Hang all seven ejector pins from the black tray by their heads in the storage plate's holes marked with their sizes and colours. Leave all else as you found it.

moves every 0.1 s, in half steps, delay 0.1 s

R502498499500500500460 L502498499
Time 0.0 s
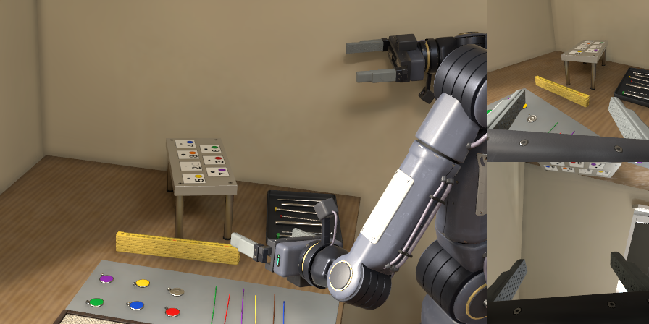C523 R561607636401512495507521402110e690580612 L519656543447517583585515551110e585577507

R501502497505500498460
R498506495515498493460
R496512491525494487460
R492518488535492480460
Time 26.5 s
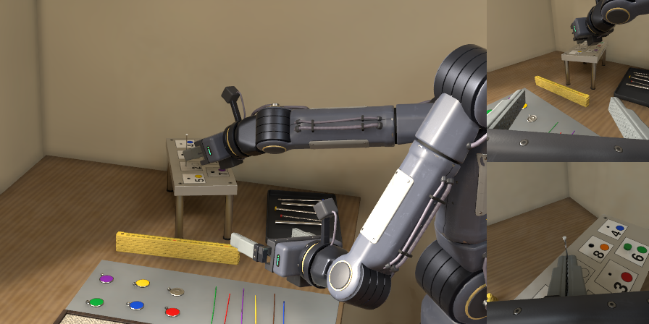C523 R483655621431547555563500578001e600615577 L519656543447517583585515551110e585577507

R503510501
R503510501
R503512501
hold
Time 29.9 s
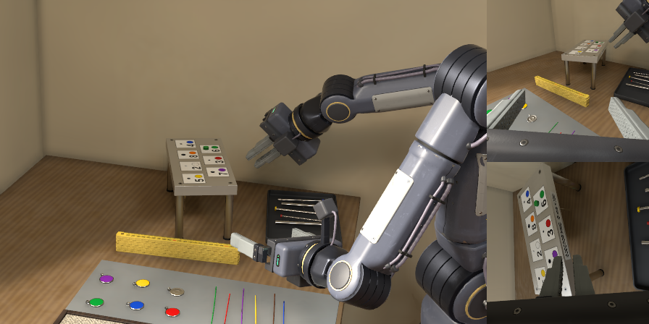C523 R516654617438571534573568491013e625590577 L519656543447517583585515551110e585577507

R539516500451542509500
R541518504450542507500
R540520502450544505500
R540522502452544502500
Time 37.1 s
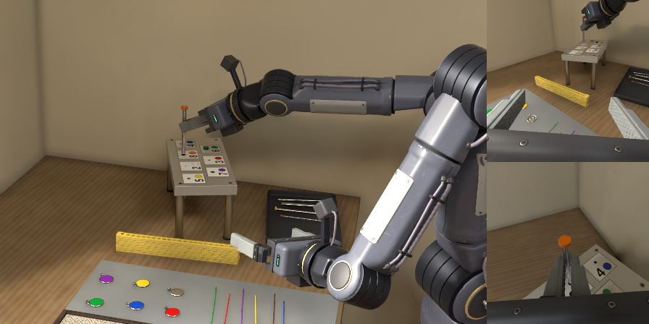C523 R480646637423548541547500588007e602610597 L519656543447517583585515551110e585577507

R504504500
hold
R502500499
hold
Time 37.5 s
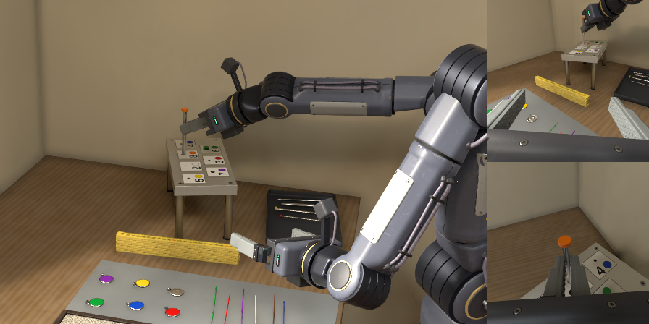C523 R480647637423549541547500588007e602610597 L519656543447517583585515551110e585577507

R502498499
R504498498
hold
R504498500
hold
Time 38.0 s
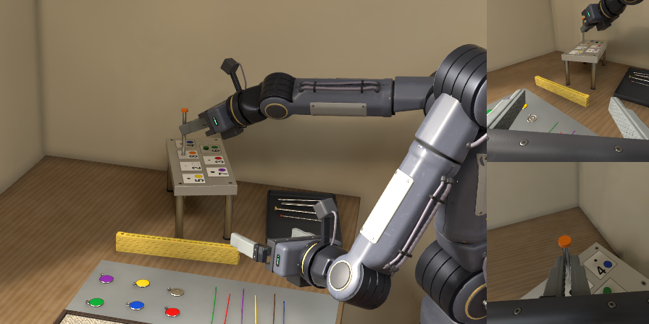C523 R480647636423548541547500588007e602610596 L519656543447517583585515551110e585577507

R503500501
R503502501
R503506501
R502506499
R504508498
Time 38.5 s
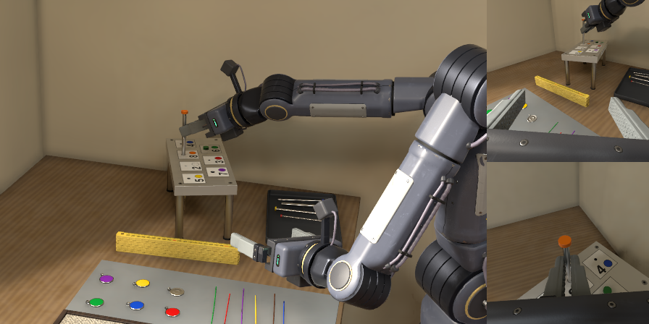C523 R480648637423548541547500588007e602610596 L519656543447517583585515551110e585577507

R504508500
R503510501
R503508501
R503508501
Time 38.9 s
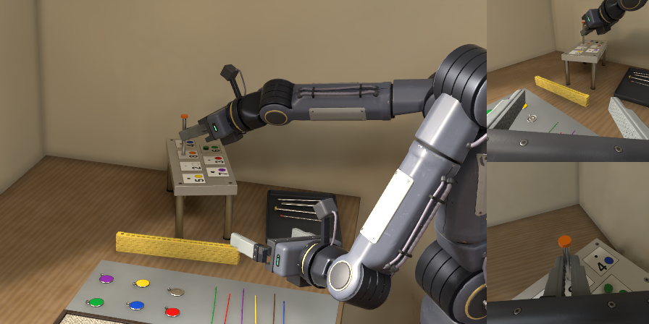C523 R480651637423549541547500588007e601611596 L519656543447517583585515551110e585577507

R504508498
R504508498
R502508499
R503510501
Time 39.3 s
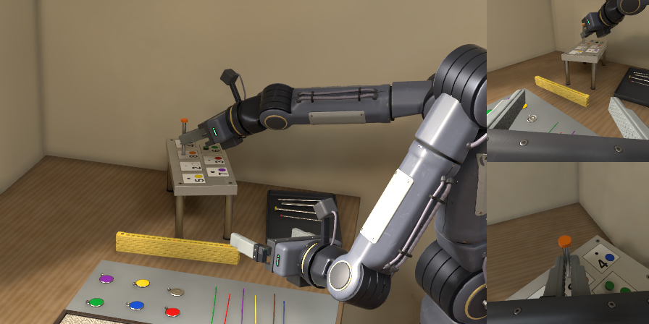C523 R480653637423548541547500588007e601611595 L519656543447517583585515551110e585577507

R503508501
R503508501
R503510501
R503512501
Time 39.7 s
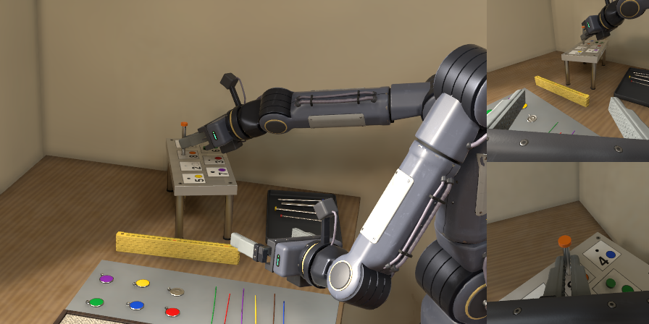C523 R480654637423548541547500588007e600612595 L519656543447517583585515551110e585577507

R503508501
R503508501
R503508501
R502506499
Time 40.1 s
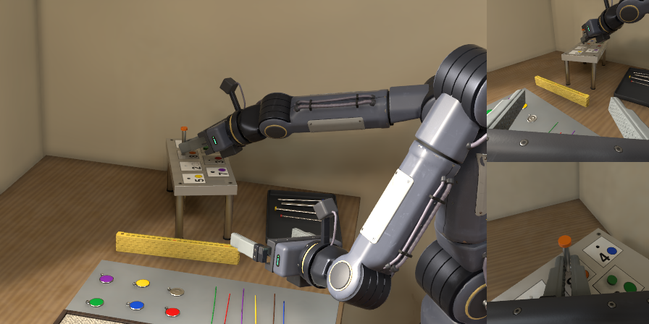C523 R480657637423548541547500588007e600612595 L519656543447517583585515551110e585577507

hold
hold
hold
R503498501500500500510
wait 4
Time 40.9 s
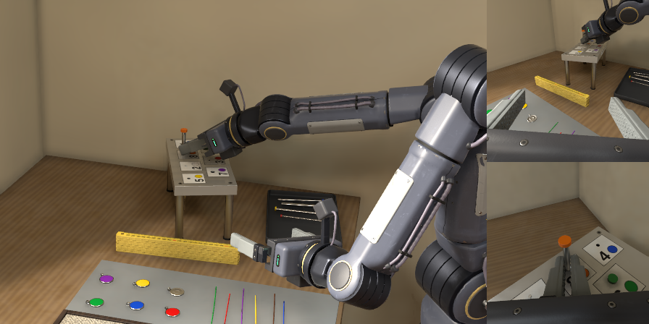C523 R480658637423548541547500588007e600613594 L519656543447517583585515551110e585577507

hold
R504498498
hold
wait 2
R515490495
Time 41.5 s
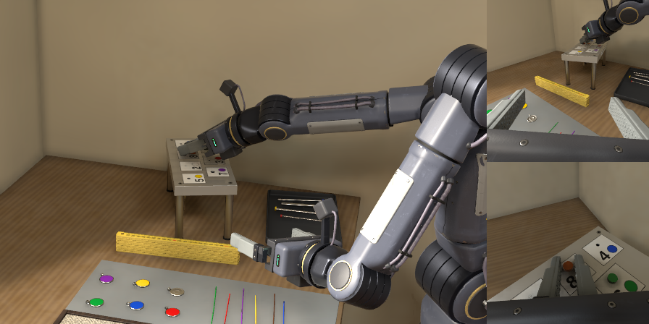C523 R480658637423549541547500588017e600613594 L519656543447517583585515551110e585577507

R532482488
R550472484
R568470485500500496500
R586466486498500486500
